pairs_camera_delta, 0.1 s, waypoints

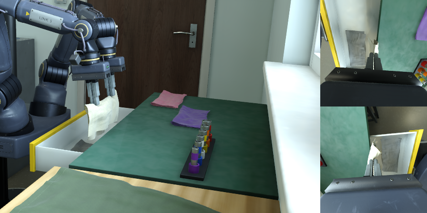R -206 -16 1293, 9 97 22, -97 4 24, 2. L -172 -50 1438, 9 97 21, 97 -4 -24, 2. Base. Camera 1206, 6 -97 -25

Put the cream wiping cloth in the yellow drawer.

R: position x=-2 y=+10 z=+4 rotation rx=-0.3 ry=-0.2 rz=+1.0 grip=+3 | L: position x=-3 y=+11 z=+4 rotation rx=+0.3 ry=-0.7 rz=+0.8 grip=+3 | base forward=+0 left=+1 turn_left=+0.0
